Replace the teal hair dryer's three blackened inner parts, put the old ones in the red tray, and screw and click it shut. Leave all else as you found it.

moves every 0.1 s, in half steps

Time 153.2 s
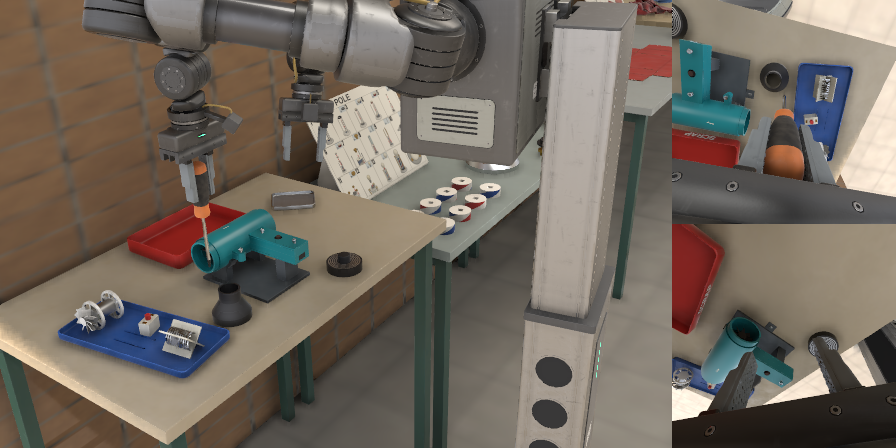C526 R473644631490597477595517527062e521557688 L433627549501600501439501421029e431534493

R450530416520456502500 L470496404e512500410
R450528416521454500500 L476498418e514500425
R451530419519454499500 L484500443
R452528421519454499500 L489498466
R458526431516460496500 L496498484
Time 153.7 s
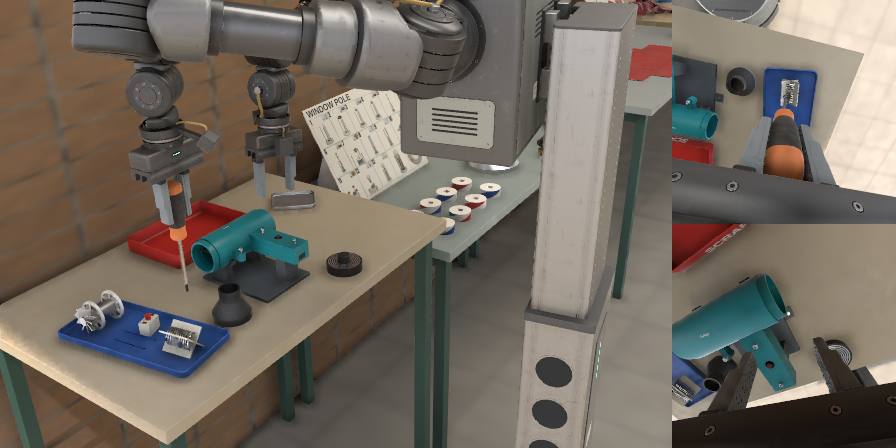C526 R459653608497600492574507567062e497558657 L427627530501600501439501421029e434534474

R463520441513468498500
R475514457509478498500
R487510473506486500500
R495506490502492501500 L501498502
R498506499
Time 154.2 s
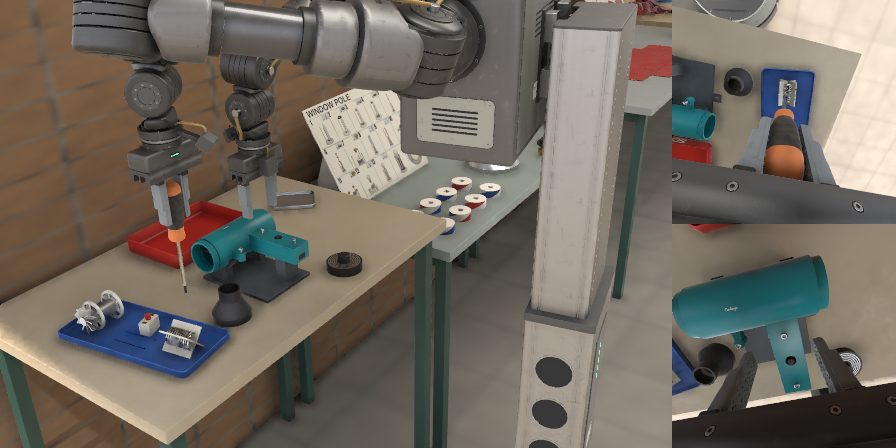C526 R453656598500600500560500580062e490560639 L427627529501600500439501421029e434534474

R499504502500500500500
hold
hold
hold
R502512501
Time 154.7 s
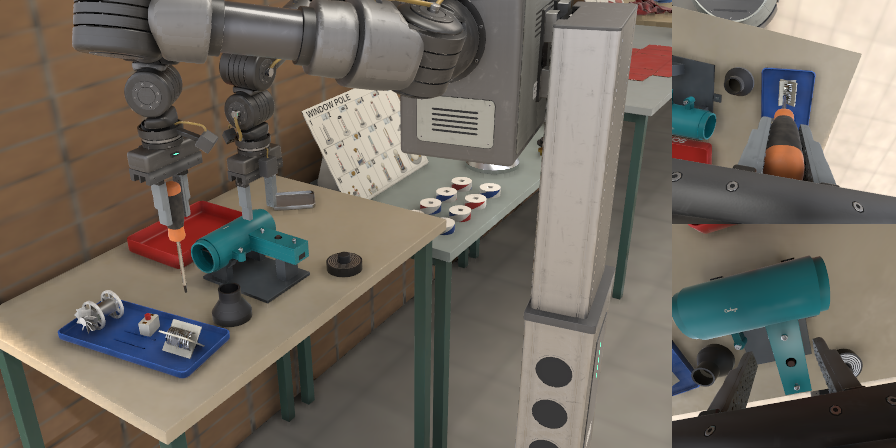C526 R453657598500600500560500580062e490560638 L427627530501600500439501421029e434534474

R502526501
R502544501
R500556500
R500552500
R500542500
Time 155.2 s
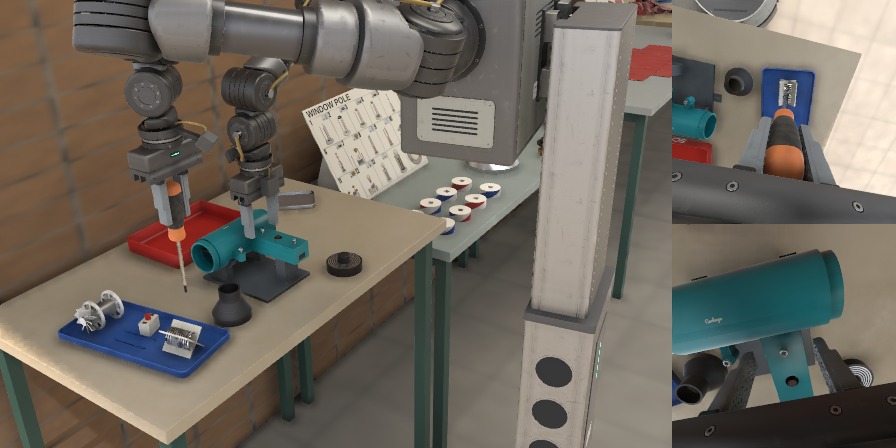C526 R453668598500600500560500580062e490568636 L427627530501600500439501421029e434534474

R502526501
R502514499
R500504500
hold
hold
hold
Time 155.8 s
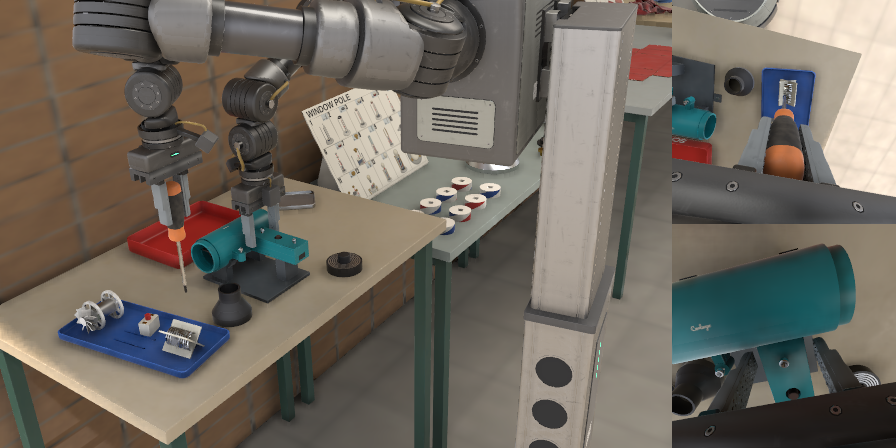C526 R453672598500600500560500580062e490571635 L427627530501600500439501421029e434534474

R502498501500500500460
R502498501500500500460
R500500500500500500460
R500500500500500500460
R500500500500500500460
R500500500500500500490
R500500500500500500490
